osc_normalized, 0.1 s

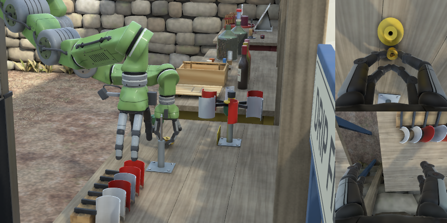R 599 -536 270, 0 0 -100, 0 100 0, 126, tips 18 -74 147, 18 74 147, -18 74 147, -18 -74 147. L 527 206 29, 1 0 -100, 99 14 1, 18, tips 18 19 146, 18 -15 146, -18 -4 146, -18 6 146. Base. Camera 929 -1780 718, -19 94 -27, 98 20 1

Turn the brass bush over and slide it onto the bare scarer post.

[0.000, 0.000, 0.000, 0.000, 0.000, 0.000, -1.00, 0.000, 0.000, 0.000, 0.000, 0.000, 0.000, 0.000, 0.000, 0.000, 0.000, 0.000, 0.000, 0.001, -0.022, 0.127, 0.000, 0.000, 0.000, 0.96, 0.000, 0.000, 0.000, 0.000, 0.000, 0.000, 0.000, 0.000, 0.000, 0.000, 0.000, 0.000, 0.000, 0.000, 0.000]
